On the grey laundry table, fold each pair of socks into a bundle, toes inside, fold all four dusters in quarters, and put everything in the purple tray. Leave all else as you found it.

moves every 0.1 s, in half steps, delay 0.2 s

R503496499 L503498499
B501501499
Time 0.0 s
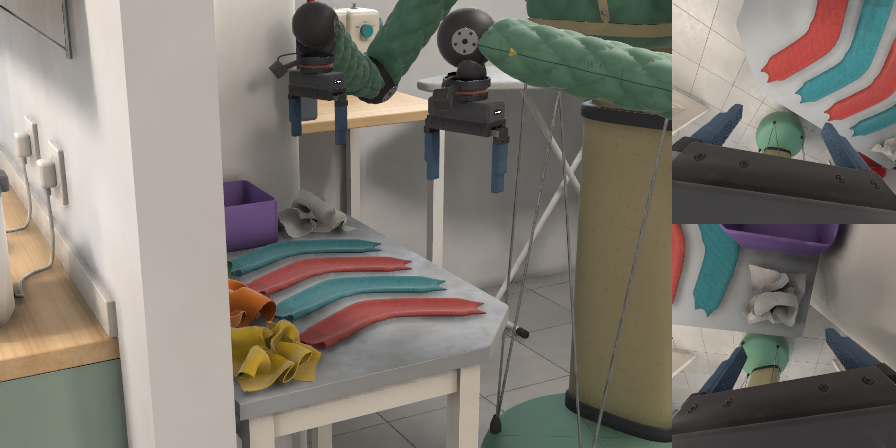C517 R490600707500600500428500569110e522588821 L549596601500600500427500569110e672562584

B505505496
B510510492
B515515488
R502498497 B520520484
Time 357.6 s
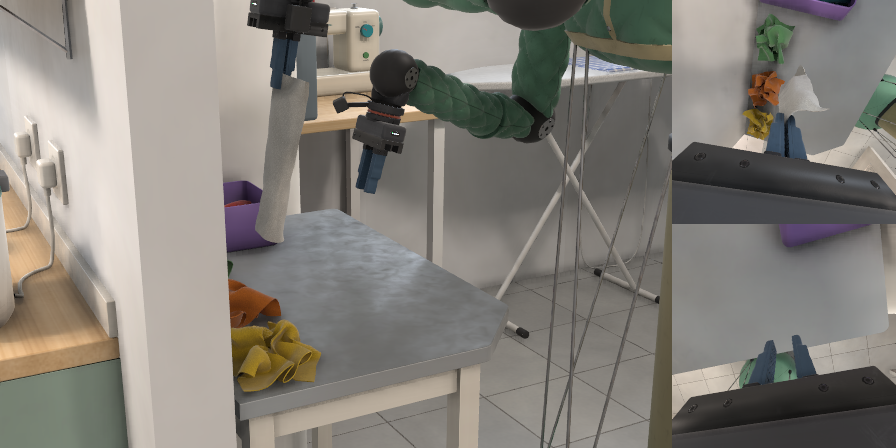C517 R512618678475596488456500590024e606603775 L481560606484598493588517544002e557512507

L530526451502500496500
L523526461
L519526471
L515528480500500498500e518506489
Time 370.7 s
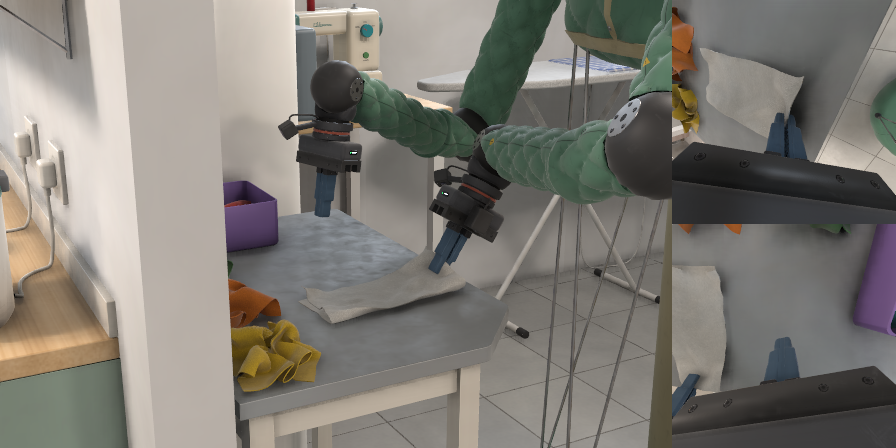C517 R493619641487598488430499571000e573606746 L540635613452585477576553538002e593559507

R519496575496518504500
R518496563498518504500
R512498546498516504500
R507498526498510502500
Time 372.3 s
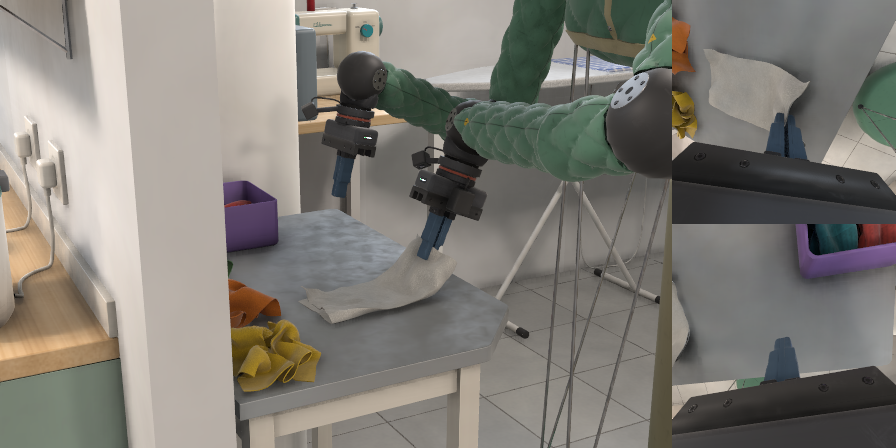C517 R500618669479597487448500585000e590605766 L534627610466593483583538541002e591551502

L478472487509500480500
L476472485509500480500
L474470485511500482500
L474474485511500480500
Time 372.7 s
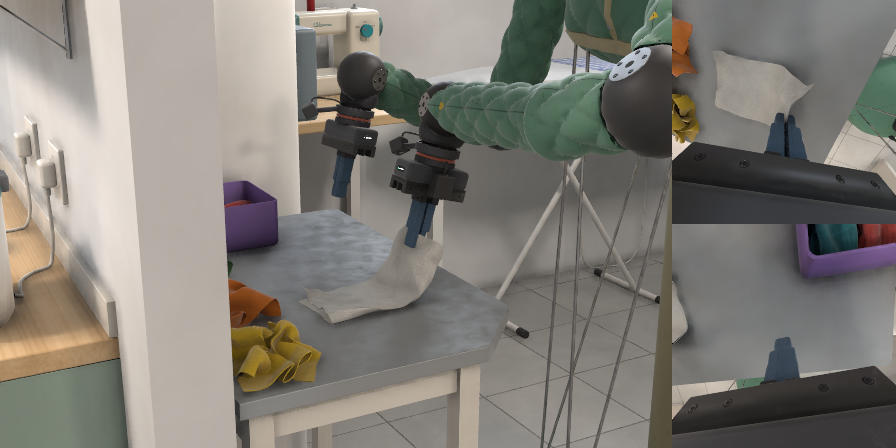C517 R500618669479597487448500585000e590605766 L529622607478597489587525543002e588545499

L473476485509500480500
L474482487509500480500
L474488487509500482500
L474496485509500484500
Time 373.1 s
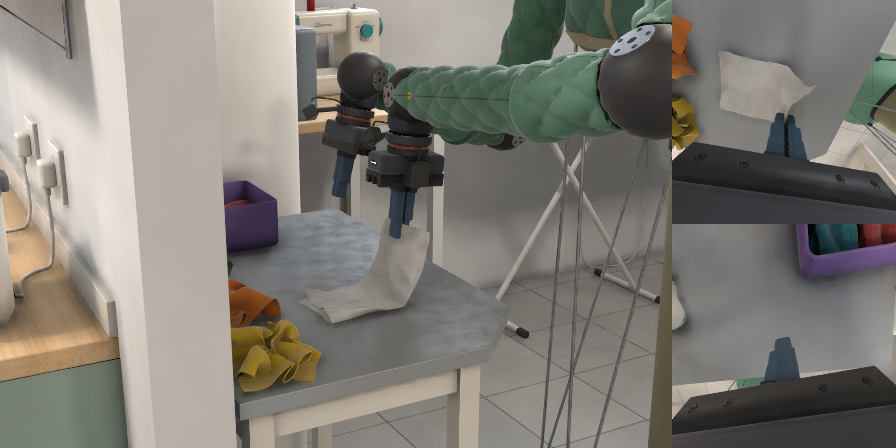C517 R500618669479597487448500585000e590605766 L523616603492600496589509544002e587539497

L476504487509500484500
L478512487506500486500
L476518487506500486500e484500509
L478522487506500486500e484502511
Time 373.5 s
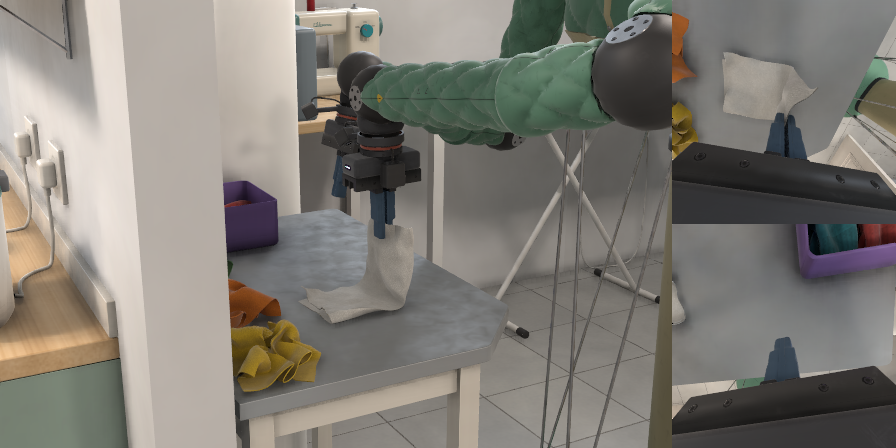C517 R500618669479597487448500585000e590605766 L518616600504600502589495544002e585537497

L478524487506500486500
L478526489506500488500
L480524489506500488500
L480522489506500490500
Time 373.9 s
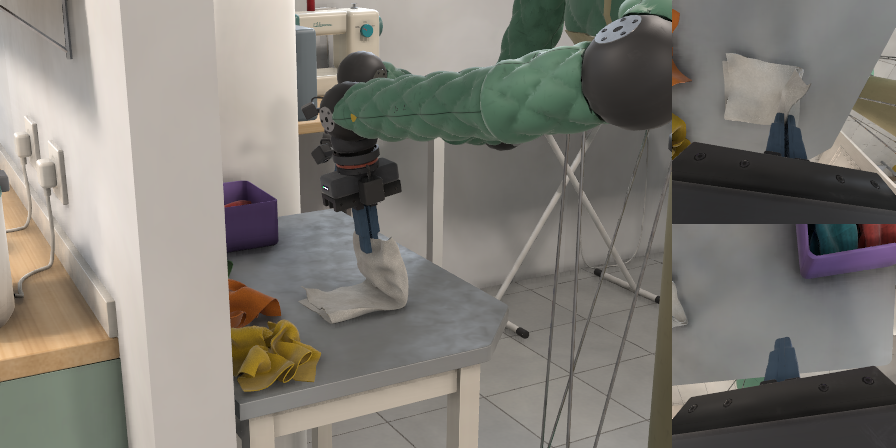C517 R500618669479597487448500585000e590605766 L513620598513599507589485544002e582538499

L480520489504500492500
L480520489502500492500
L482520491502500492500
L482520491504500492500
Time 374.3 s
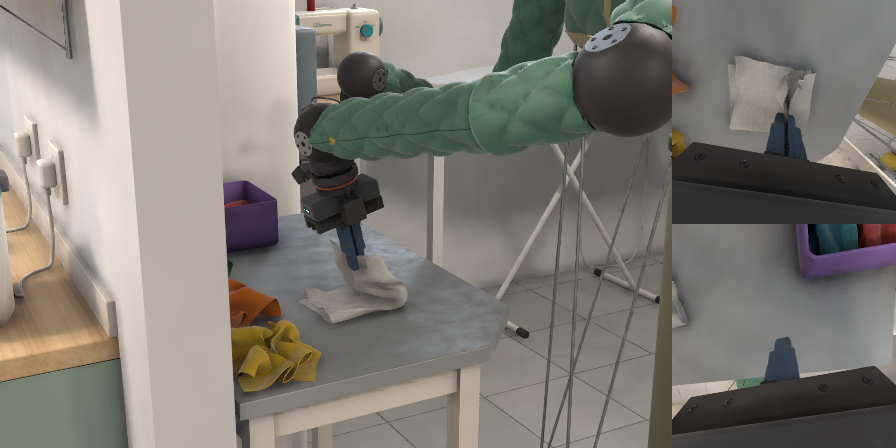C517 R500618669479597487448500585000e590605766 L508626595522597511587475543002e581540501

L484518491504500494500
L488512494502500494500
L492508496502500494500
L496504498502500496500
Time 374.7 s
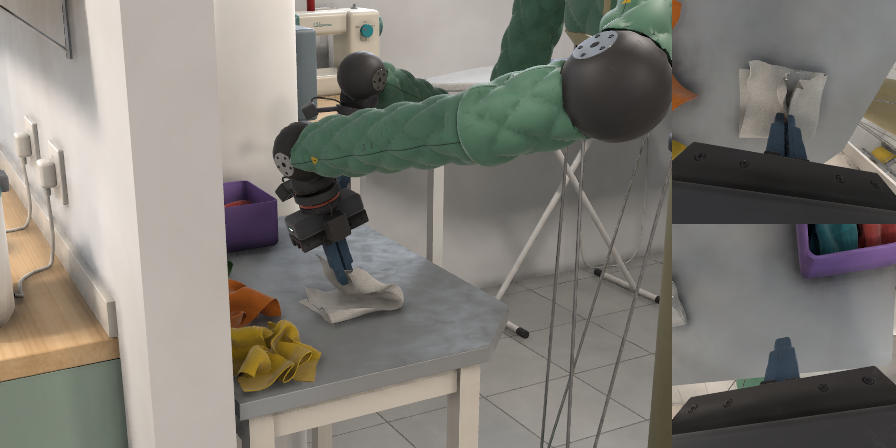C517 R500618669479597487448500585000e590605766 L504631593528595514585469542002e578542504

hold
hold
hold
L496500498
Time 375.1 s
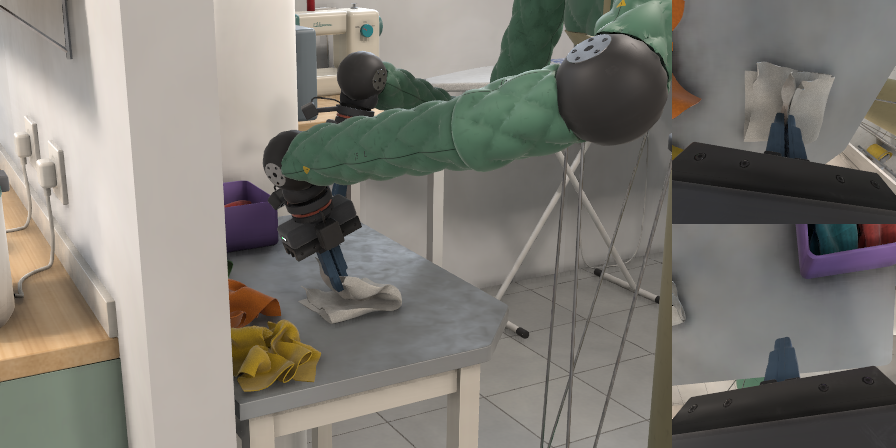C517 R500618669479597487448500585000e590605766 L502633592530594515584466542002e577543505

L492502494
L488504492
L484506489
L484506489
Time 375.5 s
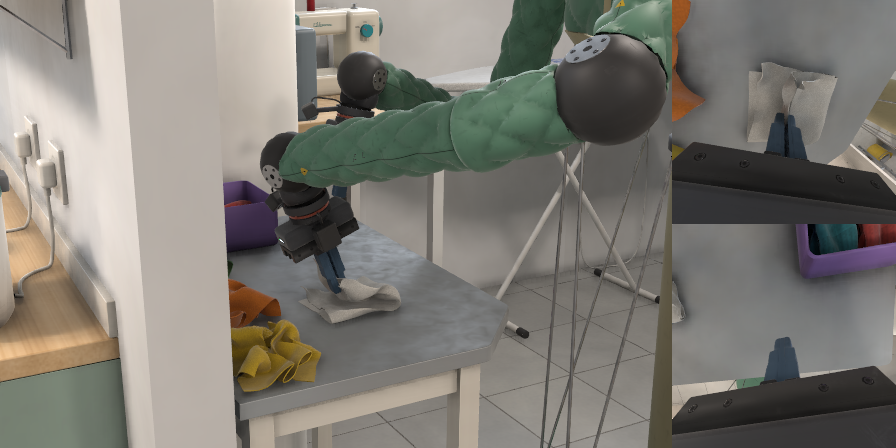C517 R500618669479597487448500585000e590605766 L501633591530594515584466542002e577543505

L486506490
L488504492
L492502494500500500510
L496498498500500500508
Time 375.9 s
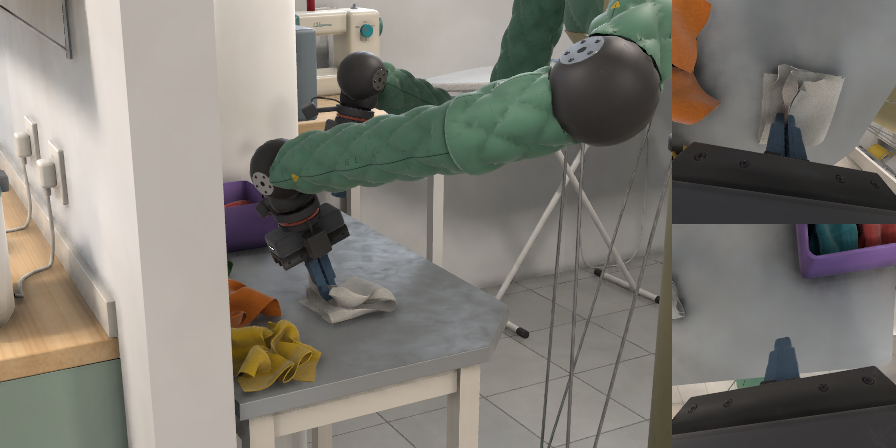C517 R500618669479597487448500585000e590605766 L497635589530594515584466542002e576544507

hold
L502498500500500500497
L502498500500500500495
L502498500500500500504
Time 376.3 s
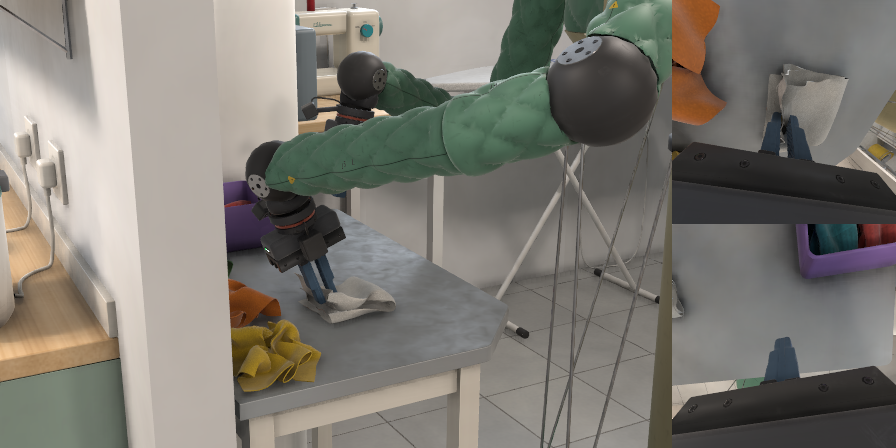C517 R500618669479597487448500585000e590605766 L496636588531594515584466542005e575544507

hold
hold
hold
hold
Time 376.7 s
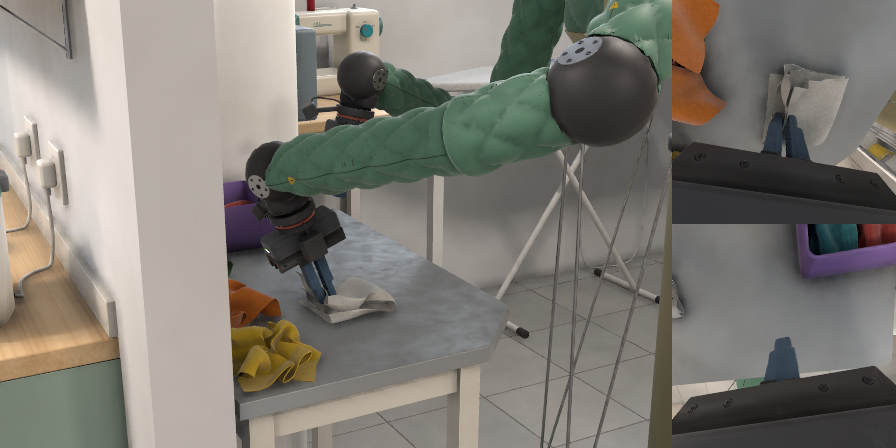C517 R500618669479597487448500585000e590605766 L496636588531594516584466542009e575544507

L502496500500500500511
hold
L500496500
L494498498498500502500e486496508
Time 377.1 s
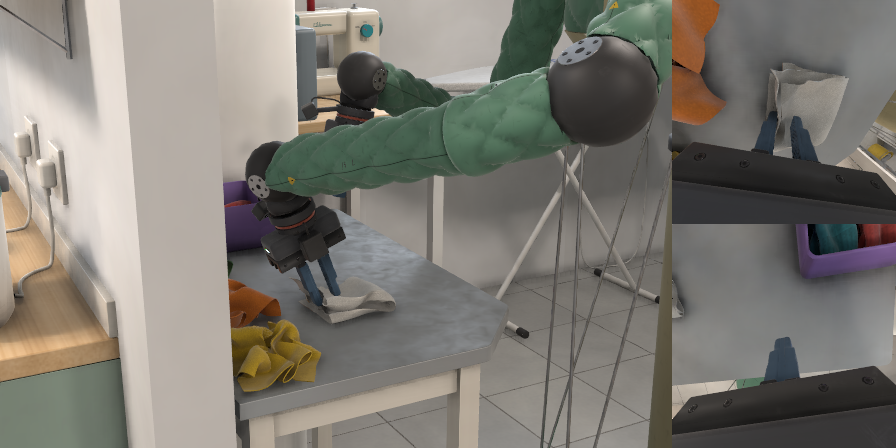C517 R500618669479597487448500585000e590605766 L497636588531594516584466542020e575544507

L488496496
L482494491498500504500
L478494489
L482494491
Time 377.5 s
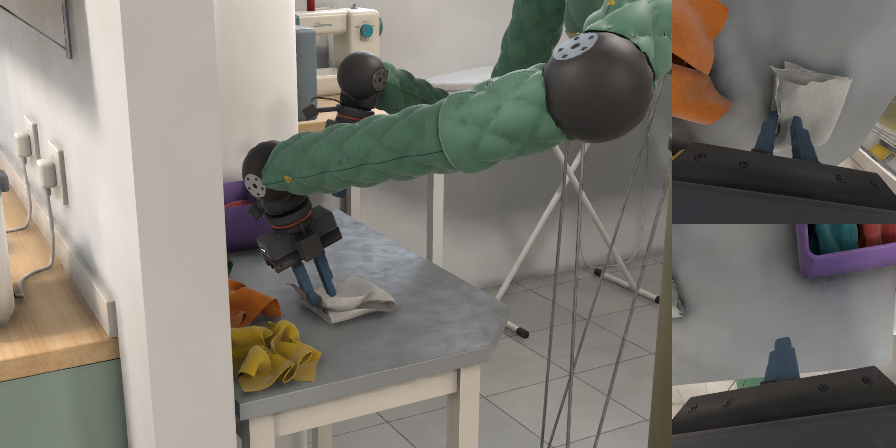C517 R500618669479597487448500585000e590605766 L494636587530594515585467542020e574543507

L486492496500500504503
L494482498498500508500
L500470500494500510507
L504460502494500512500
